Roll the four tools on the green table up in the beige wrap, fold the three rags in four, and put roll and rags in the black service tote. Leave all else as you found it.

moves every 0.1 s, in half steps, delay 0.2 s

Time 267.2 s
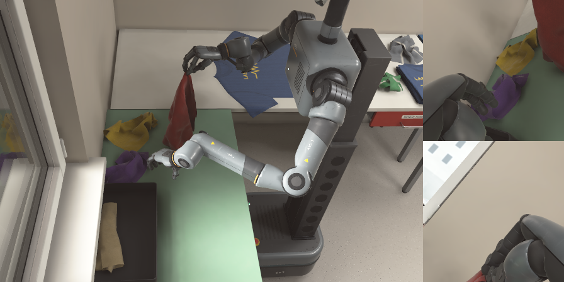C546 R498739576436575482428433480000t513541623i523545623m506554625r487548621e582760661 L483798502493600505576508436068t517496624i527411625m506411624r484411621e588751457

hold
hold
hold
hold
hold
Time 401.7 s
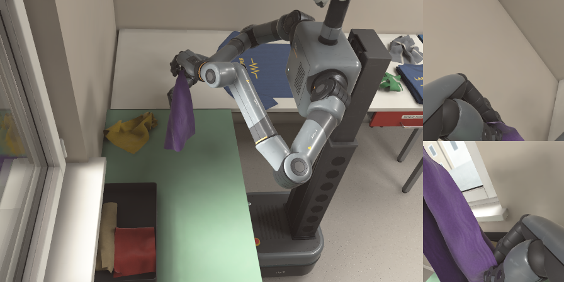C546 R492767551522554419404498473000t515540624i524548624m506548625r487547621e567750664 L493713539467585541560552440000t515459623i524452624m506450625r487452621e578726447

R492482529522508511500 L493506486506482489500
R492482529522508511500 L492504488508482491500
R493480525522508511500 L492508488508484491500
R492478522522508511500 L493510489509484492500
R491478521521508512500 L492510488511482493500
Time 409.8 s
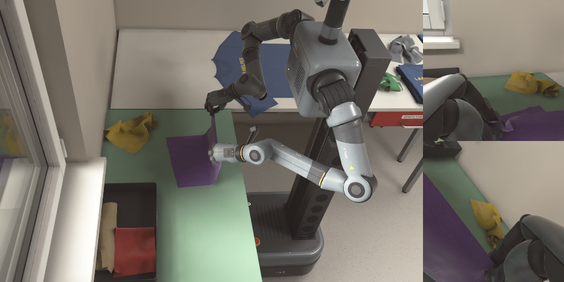C546 R525796584484596524402487488000t515541623i524549624m506549625r487547621e567748665 L530796528481576562598511517000t515458623i524451625m506451625r487452621e642756461

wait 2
R493500499 L496506499501498498500
R484502497 L493512499
R473504496500498497500e485492496 L491518498500498497500
R468504495500496497500e483490496 L488522495
R465506495500496497500e485492496 L485522496500498497500
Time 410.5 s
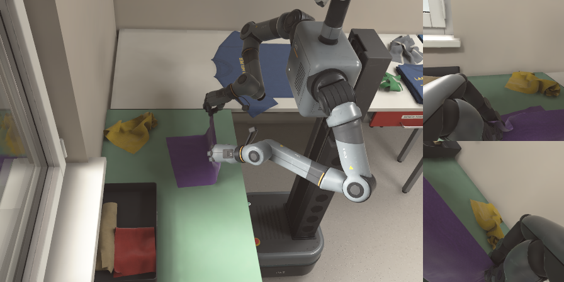C546 R523796583484596524402487488000t515541623i524549624m506549625r487547621e567748665 L529797528481576563598510518000t515458623i524451625m506451624r487452621e642757462

R468510495500498497500e488496493 L484522497501498496500
R470514496500498497500 L486520499
R474520497500498497500 L484518497500500497500
R475524495500498497500 L483518496498500496500
R475524495 L483518496
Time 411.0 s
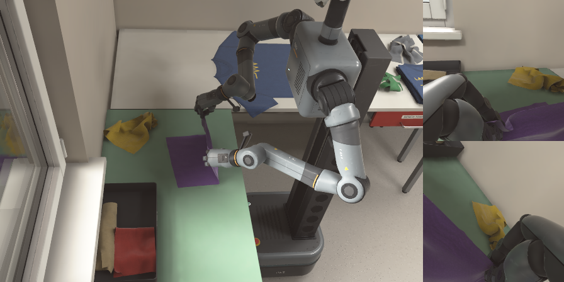C546 R514799582487596524402490485000t515541623i524549624m506549625r487547621e563747663 L525803527482576562598507519000t515458623i524451625m506451624r487452621e638760463

R474522497498498499500 L483518496500500497500
R474524497498498499500 L481518498500500497500
R475524495500498497500 L481520498
R475524495500498497500 L481518498500498497500
R475522495500498497500 L483518496498498496500
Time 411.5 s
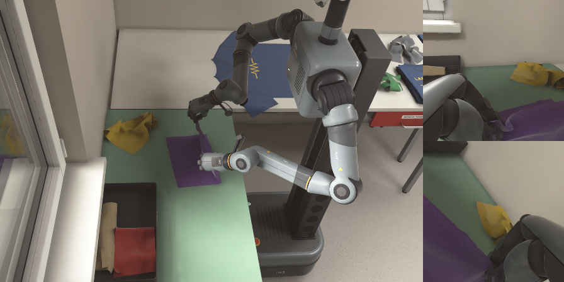C546 R507806581488597523402492483000t515541623i524549624m506549625r487547621e561748661 L520809526484577562598505519000t515458623i524451625m506451624r487452621e632761462

R475522495498496499500 L483518496
R474522497498498499500 L483518496500500497500
R474524497500498497500e489498488 L481518498498500496500
R474524497500498497500e487498487 L480518496498502496500
R474524497500498497500e490500487 L480518496499502494500
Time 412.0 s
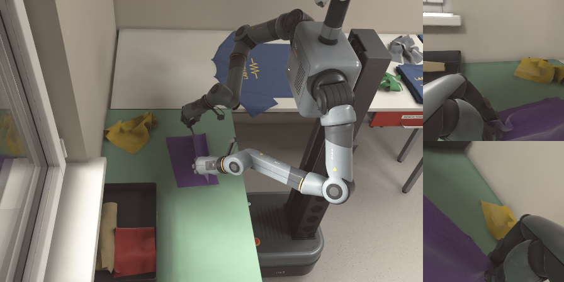C546 R500812580490597523402495482000t515541623i524549624m506549625r487547621e560749658 L515814525486578561598502520000t515458623i524451625m506451624r487452621e627763463

R475524495498498496500e491504485 L480518496
R475522495e491504485 L480518496498500496500
R476522498500500497500 L480518496498500496500
R476524498500498497500 L480516496498502496500
R474524497500498497500 L480518496499502494500
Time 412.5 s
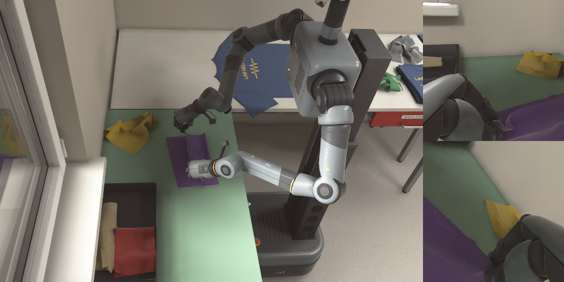C546 R493819578493597522402497480000t515541623i524549624m506549625r487547621e557749654 L510819525490579561598498519000t515458623i524451625m506451624r487452621e619764463

R474524494498498496500 L477518497498502493500
R473522496498500496500 L477520497498502493500e461492494
R473522496498500496500 L475520495498502493500
R474522497499500494500 L475520495498502493500
R474520497 L475518495498504493500
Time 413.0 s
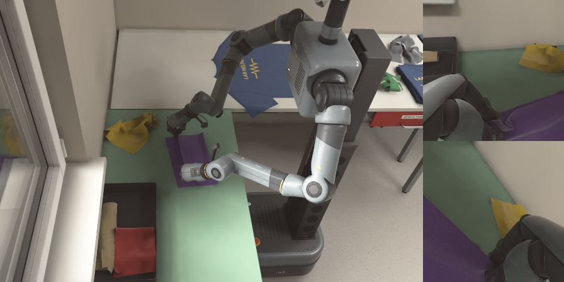C546 R486825577497598522402501479000t515541623i524549624m506549625r487547621e554750649 L504824524495580560598493517000t515458623i524450625m506451624r487452621e610763462

R480516496500498497500 L481514498498502493500
R486510499 L487508497498502496500
R494504501498500499500 L496504499
hold
hold
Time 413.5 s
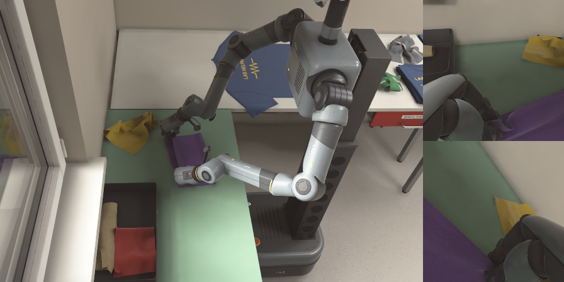C546 R481830577500598522402504478000t515541623i524549624m506549625r487547621e552751644 L499828523501581559598488515000t515458623i524450625m506451625r487452621e601761462

hold
R497500500t506529486m500490494r500501500 L496500499t505472486
R494500501t504518492i500494497m500498497r499507501 L493500499t504484493i499509496m500500498r499493501
R493500499t503496499i501511500m500513499r498520502 L493500499t502505499i501489501m500490499r499484501
R493500499t502481501i502522501m500523500r498527501 L494500498t501521501i502477500m500478501r498473502
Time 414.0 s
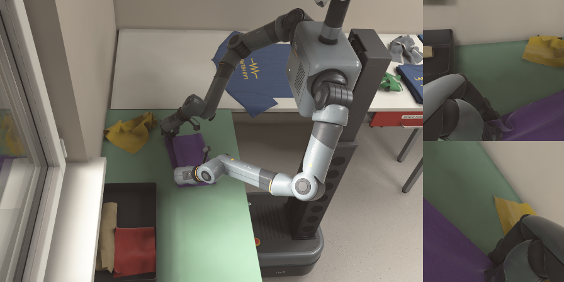C546 R481830577500598521402505479000t515541623i524549624m506549625r487548621e552751644 L498828523500581559598489515000t515458623i524450625m506451625r487452621e601761462

R496500499t502474501i502525500r498520500 L493498496t502524501i502477500m500480501r498481500
R496500499t501478501m500514500r499509498 L493498496t501521501i502484499m500486500r499491499
R494500498500498500500t500490500m500507499r500503498 L493498499t500509500i501493499m500492499r500496498
R494500498t500498500i500502500 L493500499i500497500m500496500
R494500498 L494500498i500499500r500497500
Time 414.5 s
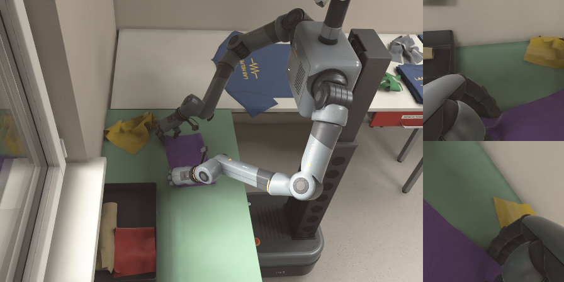C546 R479830577500598521402505479036t517520624i526573625m506572625r485574622e552751643 L497828522501581559598489515034t517479623i526428625m506429625r485428622e599761462

R494500501r500501500 L494500498
R497498500
hold
hold
hold
R493498499501500498500 L493496496497500500500
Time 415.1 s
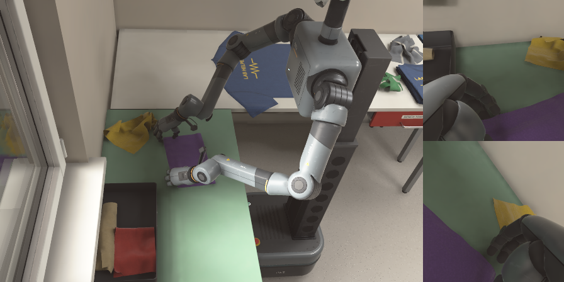C546 R478830576500598521403505478041t517518623i526575625m506575624r485575621e551751642 L495828522501581559598488515041t517482623i526425624m506425625r485425621e598760462

R486494499 L484494492496500499500
R481486498499500502500 L478488489493502499500
R483478502e491486505 L478482489489504501500
R488468508495496503500e495482522 L482474493487504503500
R495462512491494505500e502482535 L490470500486506504500
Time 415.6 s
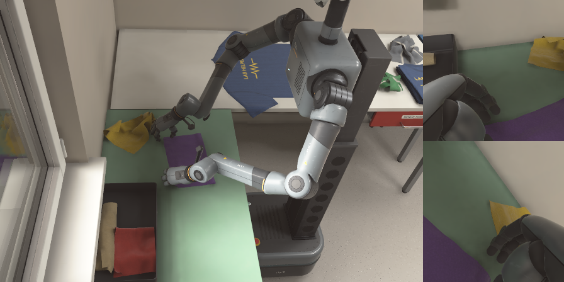C546 R475828576500598521403505478041t517518624i526575625m506575624r485575621e550750641 L492826520501583555598489514041t517482623i526425624m506425625r485425621e595759462

R501462514492494504500 L495468506486508504500
R502464517493494502500 L500470510486510504500
R503464518493494499500 L504472511488512505500
R505464519494494498500 L507474514489514504500
R506466521494494498500 L507472516489514504500
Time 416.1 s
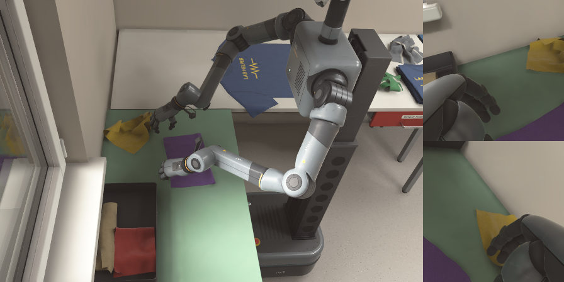C546 R474819579496599515404500474041t517518624i526575625m506575624r485575621e550745649 L490820520502589545599493509041t517482623i526425624m506425625r485425621e592757460

R506466521494494498500 L507472516488514505500
R505466522494494498500 L509474515488514505500
R505466519494494498500 L509474515489514504500
R505474517 L507480511492510504500
R502482510498498499500 L504488508496506502500
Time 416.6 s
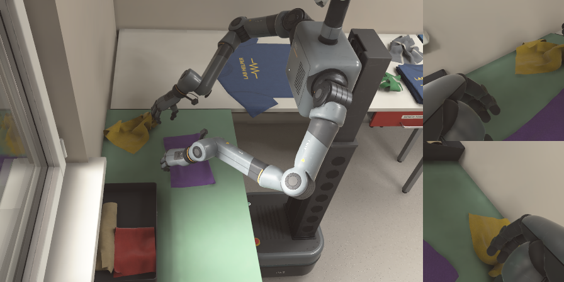C546 R475809585497600509405500468041t517518623i526575625m506575624r485575621e553739658 L492812524503594534600499495041t517482623i526425624m506425625r485425621e590754458

R502494504498498499500 L502496504497504500500
L500498500
hold
hold
R502498501500498500500t500497500i500503500m500503500r500503500 L502500507499506502500t500502500i500497500m500497500r500497500
R502496504498494499500t500495500i500505500m500505500r500505500 L505502512496514502500t500508500i501491500m500491500r499492500
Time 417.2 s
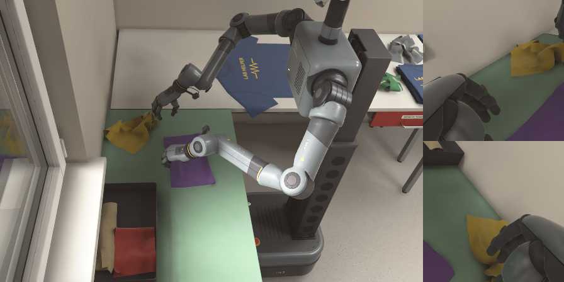C546 R476806587498600507406500466041t517518624i526575625m506575624r485575621e554737662 L492810525503595530600500491041t517482623i526425624m506425625r485425621e589752457

R502494504498490499500 L509504518495522503500t500513500i501486500m500486500r499486500
R502494504497486500500 L509506523495526503500t500512500i501488500m500488500r499488500
R505494504496484499500t500499500 L508504525493528502500
R505494504496484499500 L509504523493530502500e473476496
R505494504497486497500 L511504524492530504500e474478497
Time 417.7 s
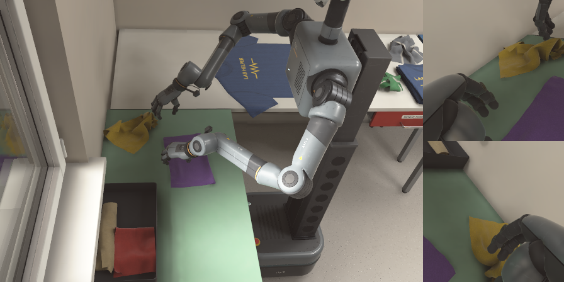C546 R476805587498600506409500459050t517514623i527580625m506580624r484580621e554735664 L494810529505596526597502476064t517493623i527413625m506413625r484412621e587750457

R503494505498486499500e497478510 L512506523492528504500e477482499
R503494505498486499500 L511504524495528503500
R503494505496486499500 L509504523495530503500
R502494504496484499500 L511504524492530504500
R502494504497484497500 L511504527492530504500
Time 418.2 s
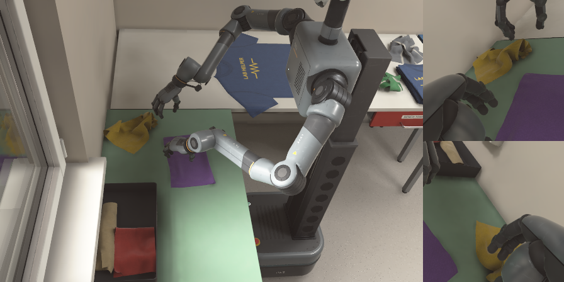C546 R477803589499600503415500447050t517513623i527580625m506580624r484580621e554730667 L497812535508598518587502451069t517496623i527410625m506410625r484410621e580745456

R503494505498486499500 L511506524493528502500
R505494504498486499500 L509508523495528503500
R504496501498486499500 L511512522495530506500
R502496501500486500500 L509516520495530506500
R502498501500486500500 L508516519496528505500
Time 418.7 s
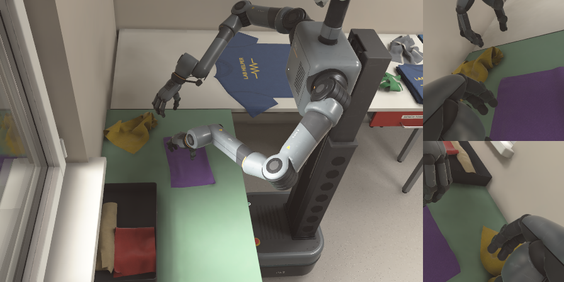C546 R478802590500600500424500435050t517513623i527580625m506580624r484580621e554725669 L500814541508599509570500428069t517496623i527410625m506410625r484410621e573741459

R503498503500486500500 L509516520498528506500
R502496501500484500500 L509516520498530506500
R503496500500484500500 L509516520496530505500
R504498501500486500500 L510516519495528506500
R503498503500486500500 L509518518496528507500
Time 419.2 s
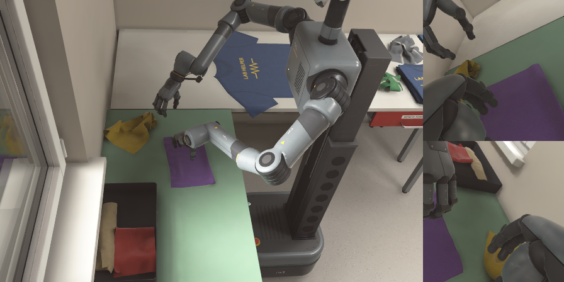C546 R479801590500600500434500425050t517513623i527580625m506580624r484580621e553721669 L502818547504600504547501412069t517496623i527410625m506410625r484410621e568740462

R502498501500484500500 L507524516499526504500
R500498500500482500500e488482493 L504530511499522502500
R500500500500482500500 L503538505499516502500
R500498500500486500500 L502540501500510500500
R501500498500490500500 L502532501
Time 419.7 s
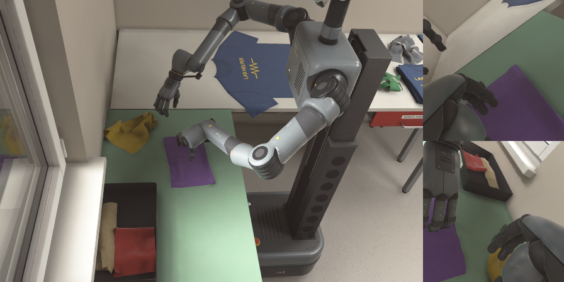C546 R479801590500600500446500416050t517513623i527580625m506580624r484580621e551717668 L504824551500600501524501403069t517496623i527410625m506410625r484410621e563740468

R500498500500494500500 L500520500
L500510500
L500502500
hold
hold
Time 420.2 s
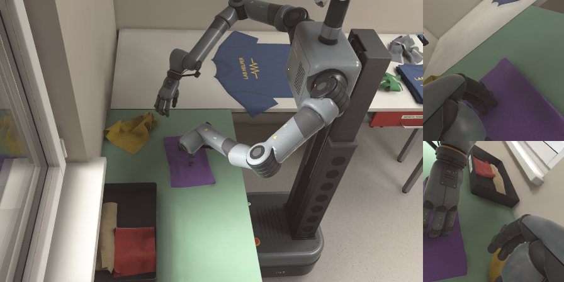C546 R479801590499600500453500412050t517513623i527580625m506580624r484580621e550716667 L504832551500600501520501402069t517496623i527410625m506410625r484410621e562743471

L501500496
L501500493499502502500
L501498493
L502498494
L501500496
hold
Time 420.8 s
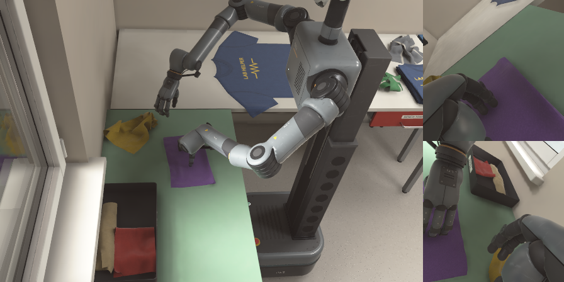C546 R479801590500600500453500412050t517513623i527580625m506580624r484580621e550716667 L504832550500600500519500402069t517496623i527410625m506410625r484410621e563743471

hold
hold
hold
L500504500
L500508500
L503508500
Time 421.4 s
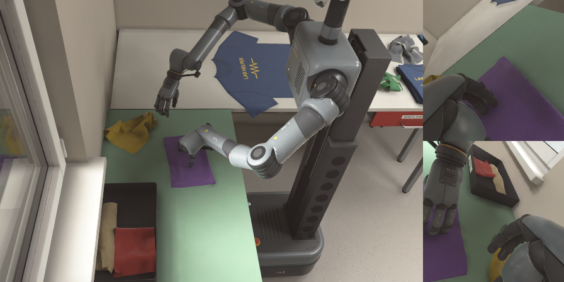C546 R479801590500600500453500412050t517513623i527580625m506580624r484580621e550717667 L504832550500600500519500402069t517496623i527410625m506410625r484410621e563743470

L503508500
L500508500
L500510500
L500510497
hold
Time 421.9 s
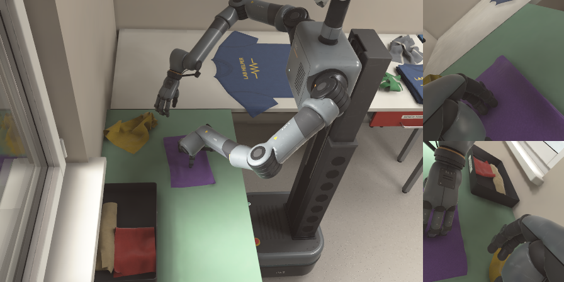C546 R479801590499600500453500412050t517513623i527580625m506580624r484580621e550716667 L504833550499600501519501402069t517496623i527410625m506411624r484410621e563744471

hold
Lm500498500
Lm500498501
hold
Lt500500501
Lm500498501
Lt500494500i499506500m500505500r500505500
Lt500497500
L501508498i499506500
Lt500496500i499506500m500505500r500505500
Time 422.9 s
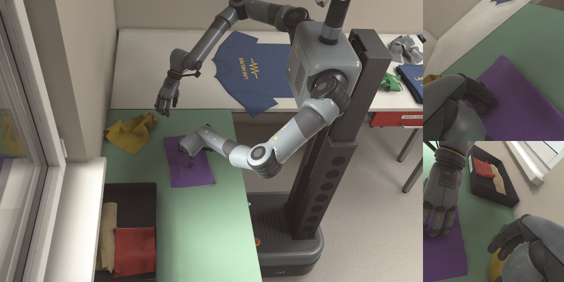C546 R479801590499600500453500412050t517513623i527580625m506580624r484580621e550717667 L504833550499600501519501402069t517496624i527411625m506411624r484411621e563744471

L503508497498500499500m500505500r500505500
Li499506500m500505500r500505500
Lt500495500m500505500r500505500
L501508496t500495500i500505500m500505500r500505500
Li500505500m500505500r500505500
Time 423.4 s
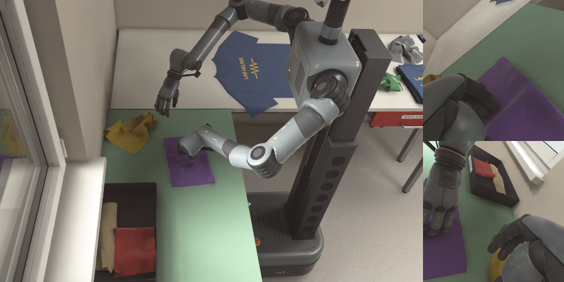C546 R479801590500600500453500412050t517513623i527580625m506580624r484580621e550717667 L504833550499600500519501402058t517492624i527418624m506418624r484419621e563744471

Lt500495500m500505500r500505500
Lt500495500i500505500m500504500r500505500
Lt500495500m500504500r500505500
Lt501495500i500504500m500504500r500505500
Lt501495500i500504500m500504500r500505500
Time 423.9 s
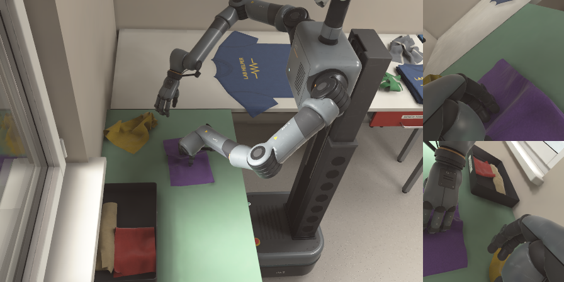C546 R479801590499600500453500412050t517513623i527580625m506580624r484580621e550716667 L504833550499600500519501402048t516488624i526422624m506425624r485425621e563744471

Lt501495500i500504500m500504500r500505500
Lt500495500i500504500m500504500r500505500
Lt500495500i500504500m500504500r500505500
Lt500494500i500504500m500504500r500505500
Lt500494500i500504500m500504500r500505500
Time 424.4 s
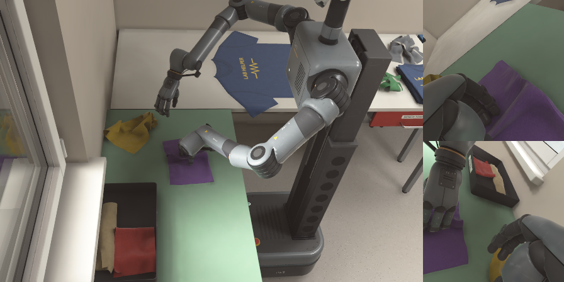C546 R479801590499600500453500412050t517513623i527580625m506580624r484580621e550716667 L504833550499600500519500402038t517483624i526426624m506431624r486433621e563744471

L501506498t500494500i500504500m500504500r500505500
Lt500494500i500504500m500504500r500506500
L500508497t501494500i500504500m500504500r500506500
Lt501494499i500504500m500504500r501506500
Lt501493499i500504500m500504500r501506500
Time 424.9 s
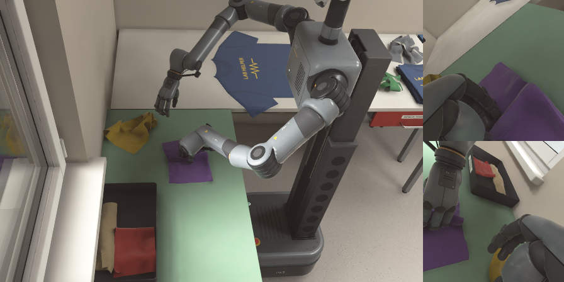C546 R479801590500600500453500412050t517513623i527580625m506580624r484580621e550717667 L504833550499600500519500402027t516477624i525432624m506437624r486441621e563744471

Lt500494500i500504500m500504500r501506500
L503506497m500504500r500505500
Lt500496500i500503500m500504500
L503508497t500495500i500504500m500505500
Lt500494500m500505500
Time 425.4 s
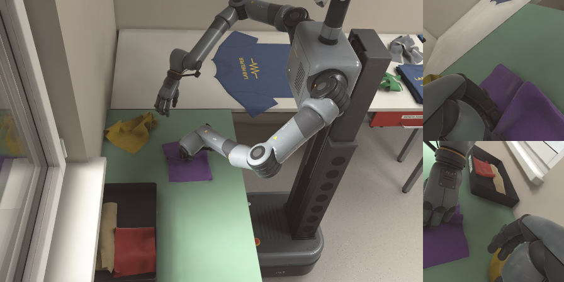C546 R479801590500600500453500412050t517513623i527580625m506580624r484580621e550717667 L504833550499600500519500402012t517469624i525438624m506443624r487451621e563744471

Lt500494500i500504500m500505500
R500502500 Lt500493500i500504501m500506500
Lt501491499i500504500
Lt501490499i500505500m500500499
Lt501495498i499507499
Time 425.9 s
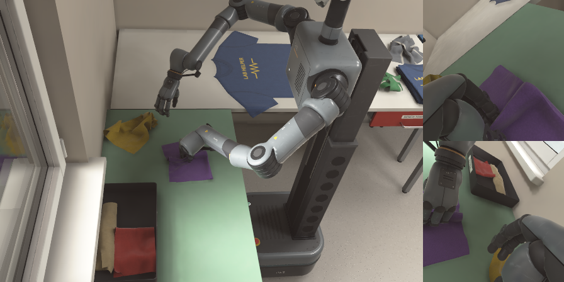C546 R479801590499600500453500412050t517513623i527580625m506580624r484580621e550717667 L504833550499600500519500402004t516466625i524442625m506448625r487452621e563744471

L500508497
Li499506499
Lt502482495i499507497m500504498
Lt503471490i499512494m500507497
Lt505462483i499517491m500510495
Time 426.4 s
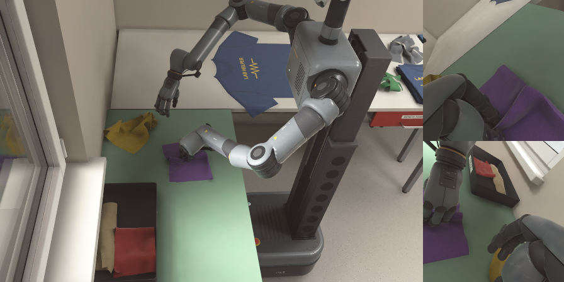C546 R479801590500600500453500412050t517513623i527580625m506580624r484580621e550717667 L504833550499600500519500402001t516465624i524447625m506447625r487452621e563744471

hold
hold
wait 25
L501496498
L501488498
L501478498
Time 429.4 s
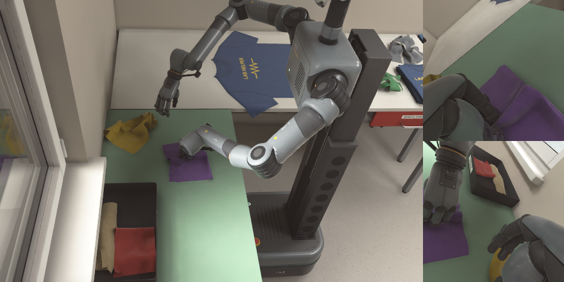C546 R479801590499600500453500412050t517513623i527580625m506580624r484580621e550717667 L504833550499600500519500402000t516462624i524446625m506446625r487452622e563744471

L501468498
L500464500
L500464500
L500464500500500497500
L500464500
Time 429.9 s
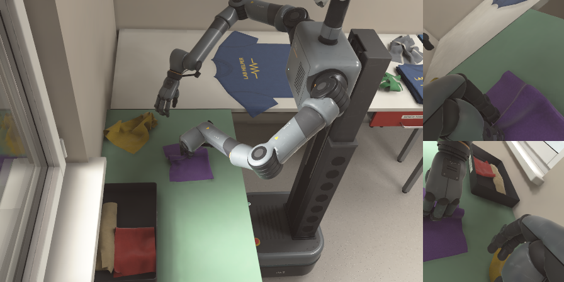C546 R479801590500600500453500412050t517513623i527580625m506580624r484580621e550717667 L504828550500600500519500402000t516462624i524446625m506446625r487452622e563741468

L500464500
L500464500
L500464497
L501464498
L500464500
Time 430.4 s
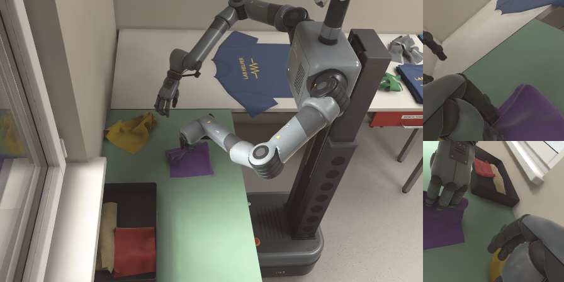C546 R479801590500600500453500412050t517513623i527580625m506580624r484580621e550717667 L504818550501600499519499402000t516462624i524446625m506446625r487452622e563737465

L498466499
L500466500
L500464500e498478490
L500464500e498478490
L501466498e499482492
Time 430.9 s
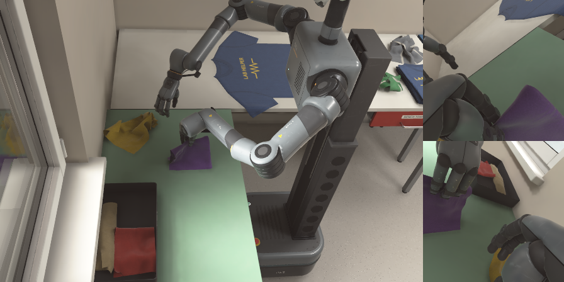C546 R479801590500600500453500412050t517513623i527580625m506580624r484580621e550717667 L504807549501600499519499402000t516462624i524446625m506446625r487452622e563732462

L500474500
L500482500
hold
hold
L500500500
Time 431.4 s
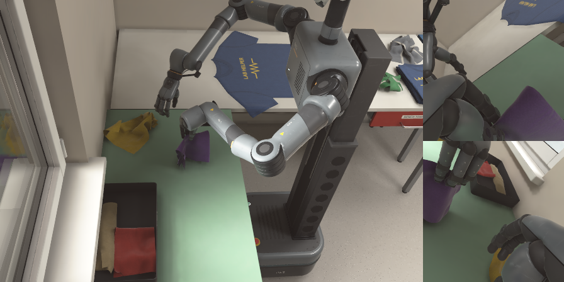C546 R479801590500600500453500412050t517513623i527580625m506580624r484580621e550716667 L504800549501600500519499402000t516462624i524446625m506446625r487452622e562728461

hold
hold
hold
hold
hold
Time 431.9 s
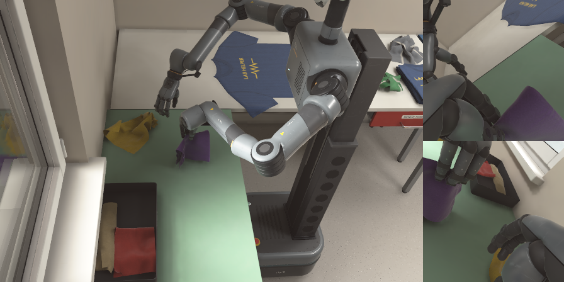C546 R479801590500600500453500412050t517513623i527580625m506580624r484580621e550716667 L504799549501600500519499402000t516462624i524446625m506446625r487452622e562728460

hold
hold
hold
L499488489502500501500
L496476476503500503500
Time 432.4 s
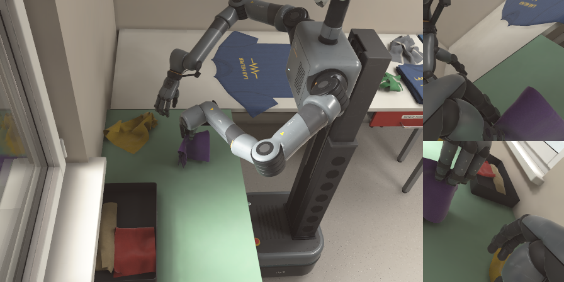C546 R479801590500600500453500412050t517513623i527580625m506580624r484580621e550716667 L504799549501600500519499402000t516462624i524446625m506446625r487452622e562728461

L496464463505502504500
L496456458506502502500
L492452452506502502500
L494454451506504502500
L493462448506504502500
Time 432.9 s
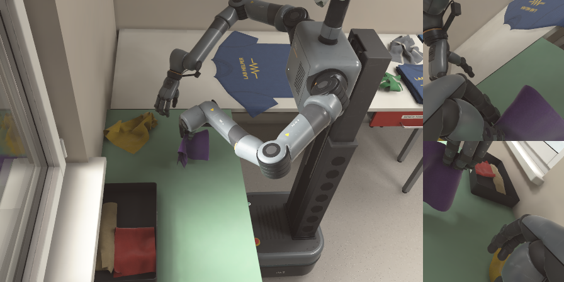C546 R479801590500600500453500412050t517513623i527580625m506580624r484580621e550716667 L503793544499600502518502402000t516462624i524446625m506446625r487452622e566724455

L493470445506504502500
L493482440507504501500
L491492436507504501500
L492496434507504501500e524490483
L490498433506502502500
